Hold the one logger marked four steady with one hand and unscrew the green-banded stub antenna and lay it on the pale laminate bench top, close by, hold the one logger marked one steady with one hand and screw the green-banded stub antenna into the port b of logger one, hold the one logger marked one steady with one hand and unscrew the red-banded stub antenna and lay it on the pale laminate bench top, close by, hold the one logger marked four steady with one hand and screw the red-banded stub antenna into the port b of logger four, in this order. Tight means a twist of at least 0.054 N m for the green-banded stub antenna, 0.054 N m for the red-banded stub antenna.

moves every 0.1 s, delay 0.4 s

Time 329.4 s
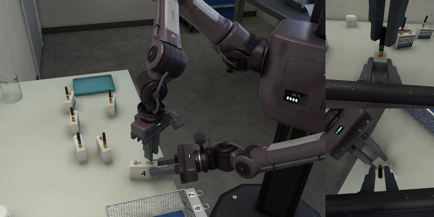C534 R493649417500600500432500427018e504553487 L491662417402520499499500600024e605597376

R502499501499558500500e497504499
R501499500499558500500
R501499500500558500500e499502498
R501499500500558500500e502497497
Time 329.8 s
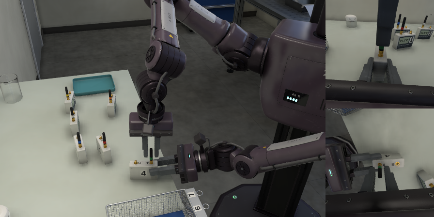C534 R493649417499600501402499518018e500558488 L491662417402521499499499600024e605597376

R502499501500558501500
R502499501500557500500
R501499500499558500500e500499498
R501499500500558500500
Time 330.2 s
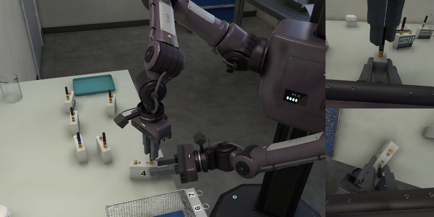C534 R492649417500600500452500588018e500558488 L491662417402520499499500600024e605597376

R502499501500557500500e501498497
R501500501500558500500
R501499500500558501500e499502498
R501499500500558500500e502497497
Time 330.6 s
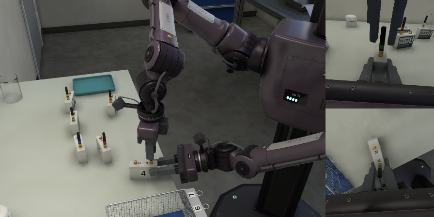C534 R492649417500600500527500596018e499559489 L491662417402521499499500600024e605597376

R501499501499558500500
R501498500499558500500e500500499
R502499501500558500500e501498497
R502499500500558500500
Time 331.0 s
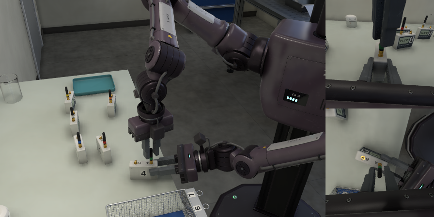C534 R493649417499600500592501540018e499559489 L491662417402520499499500600024e605597376

R501499500500558500500
R501499501500554500482
R501499501500533500500
R501499501500511500500
